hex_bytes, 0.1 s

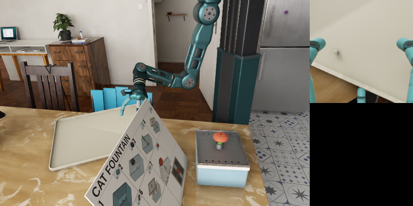R -130 549 932, -20 93 -30, -20 26 95, 140, tips 0 -79 153, 67 39 153, -68 39 152. Base. Camera 592, -3 46 89, 100 6 0

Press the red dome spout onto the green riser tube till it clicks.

8BC7EC8367DA80F7F2100800800800800800800800800800800800800
